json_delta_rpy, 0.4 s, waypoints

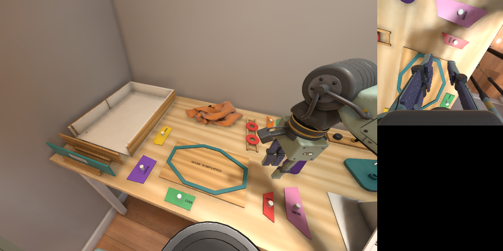R 512 -117 148, 0 0 -100, -95 -32 0, 28. Base. Camera 233 28 508, 68 25 -69, 34 -94 0

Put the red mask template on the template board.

{"arm": {"position": {"x": -39.1, "y": -33.7, "z": -82.0}, "rotation": {"roll": 0.1, "pitch": 0.0, "yaw": 0.0}}, "base": {"forward": -0.1, "left": -0.2, "turn_left": 0.0}}
